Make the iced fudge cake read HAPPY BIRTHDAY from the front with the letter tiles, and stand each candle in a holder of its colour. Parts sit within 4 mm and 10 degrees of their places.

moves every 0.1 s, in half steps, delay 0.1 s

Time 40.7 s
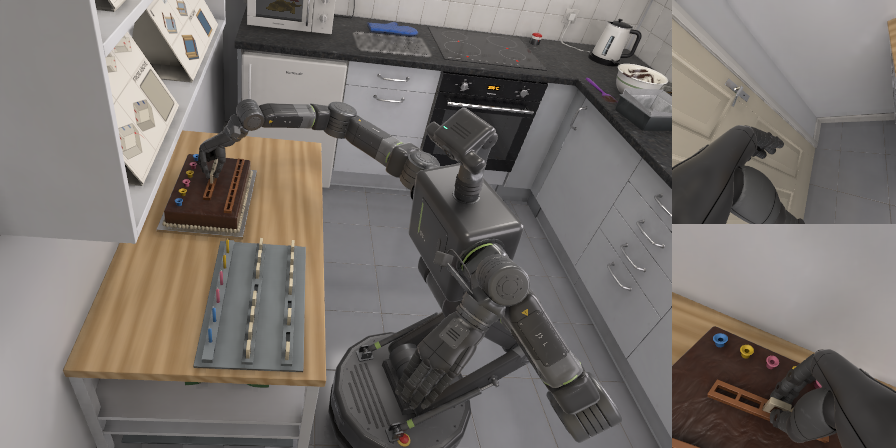C540 R435725562498597477400500509007t515535625i524556627m507557625r490543556l478542551e531691605 L566686372500600501575500566096t515512623i521394624m504394625r487393622l472396602e639690363

Rt500493500i499509499m500507500r500498504l501498502
R502494499t500495500m500505500l500499503
R502474499i501505500r500498507l501498505
R506454494l500499504
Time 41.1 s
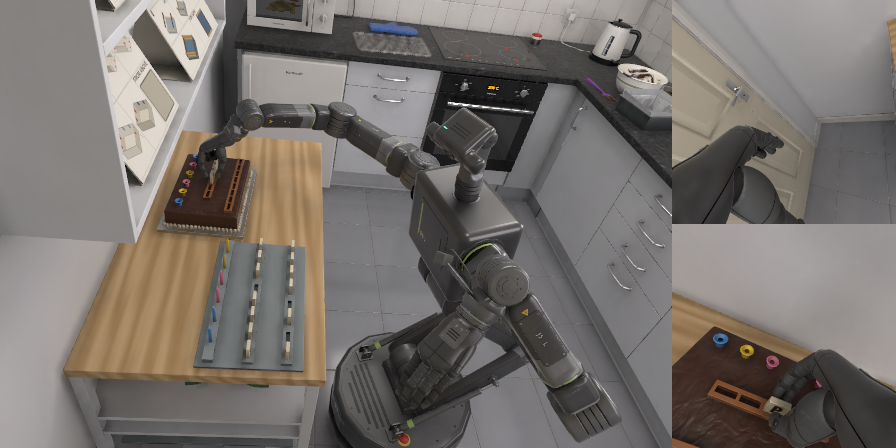C540 R435725562498597477400500509020t514529625i523564626m507564625r490541559l478541554e530691605 L566686372500600501575500566096t515512623i521394624m504394625r487393622l472396602e639690363

R520446476500498500500r500500504
R539458452501496502500r500500502l500500502e508480505
R557482429501496502500r500500502
R569506417501496502500l501500502
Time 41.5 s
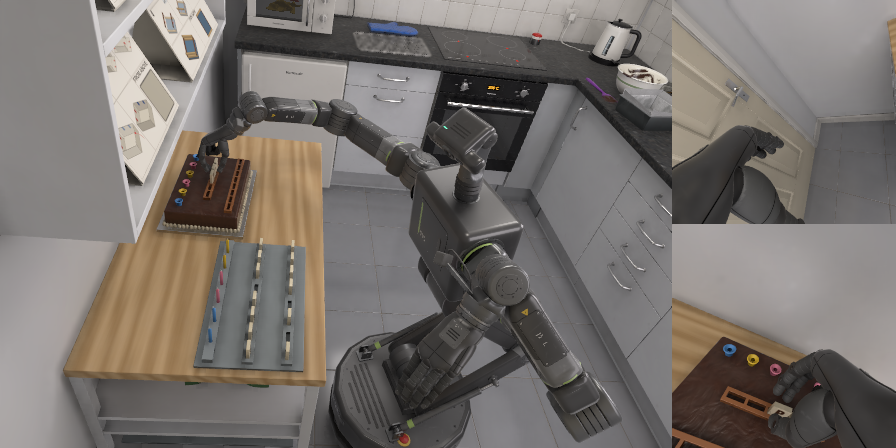C540 R440716555498597477400499507020t514529625i524564626m507564625r490541564l478540558e531687606 L566686372500600501575500566096t515512623i521394624m504394625r487393622l472396602e639689363

R575524408500494500500r500500502
R574524407501494502500
R574522407501494502500
R574522407501494502500
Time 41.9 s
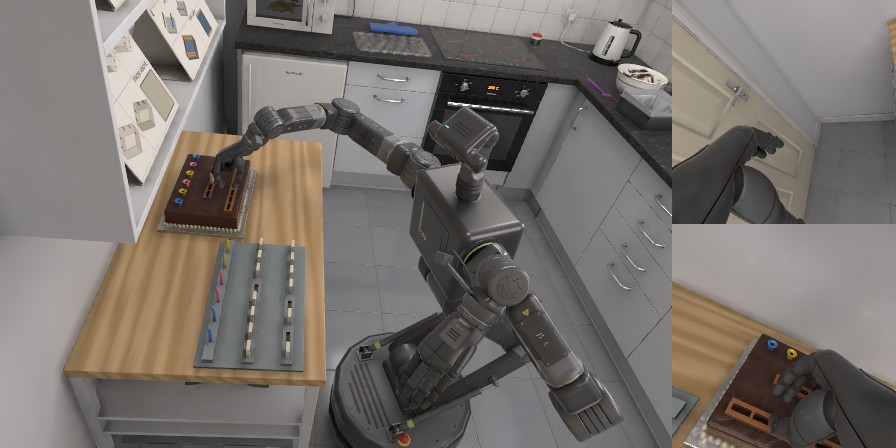C540 R453719539497597478400498504020t514529625i524564626m507564625r490541566l479539559e532688606 L566686372500600501575500566096t515512623i521394624m504394625r487393622l472396602e639689363

R574524407500492500500e482494478
R572526408500492500500
R572532408501494502500
R571540413503496501500
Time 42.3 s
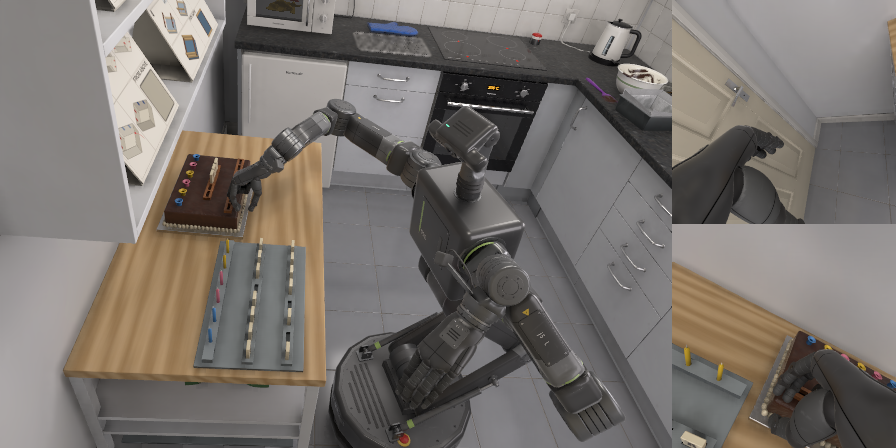C540 R469725518497598478400497499020t514529625i524564626m507564625r490541566l479540559e527688601 L566686372500600501575500566096t515512623i521394624m504394625r487393622l472396602e640689363

R557534429500496500500
R542526450
R522514475
hold
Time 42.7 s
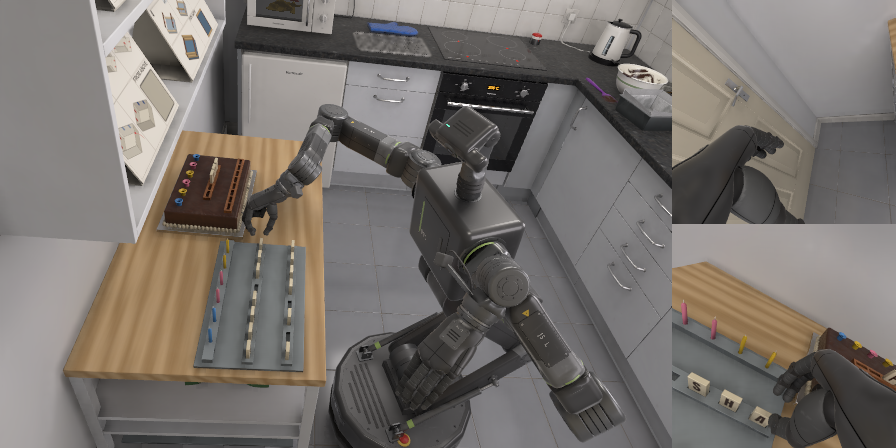C540 R480732505497598479400496497020t514529625i524564626m507564625r490541566l479540559e522690594 L566686371500600501575500566096t515512623i521394624m504394625r487393622l472396602e640689363

hold
hold
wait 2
R500498504
hold
